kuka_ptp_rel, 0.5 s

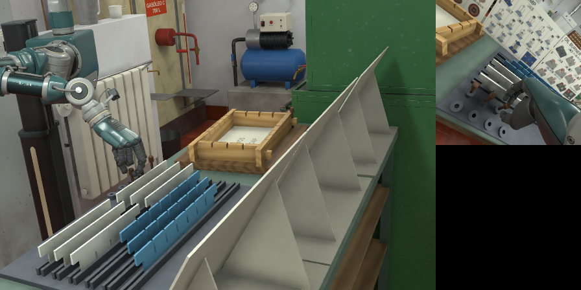R joints 67 116 -79 124 66 -45 44, 356 -478 79, 1 0 -100, 93 -36 1, 22, tips 15 29 124, 24 65 125, 7 65 125, -10 40 66, -22 39 60. Torso joints 658. Base. Camera 719 -1637 551, -11 94 -34, 99 9 -7

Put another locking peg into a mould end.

GRIP(6.5)
SET_thumb({thumb_x 0.1, thumb_y 4.8, thumb_z 0.0})
SET_index({index_x 0.0, index_y -8.1, index_z 0.1})
SET_middle({middle_x 0.0, middle_y -8.3, middle_z 0.1})
